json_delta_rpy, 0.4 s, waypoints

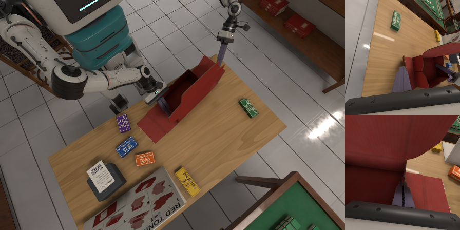R 529 -2 794, 65 1 -76, 1 -100 0, 2. L 533 377 850, 34 -57 -75, 0 -79 61, 0. Base. Camera 754 -191 1600, -24 23 -94, 70 71 -1

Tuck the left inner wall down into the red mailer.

{"right": {"position": {"x": 0.5, "y": 1.4, "z": -5.9}, "rotation": {"roll": -0.2, "pitch": 0.4, "yaw": -0.2}, "grip": 0.00}, "left": {"position": {"x": -2.4, "y": -16.6, "z": 13.2}, "rotation": {"roll": -2.0, "pitch": 0.0, "yaw": 0.0}, "grip": 0.31}, "base": {"forward": 0.0, "left": 0.1, "turn_left": 0.0}}
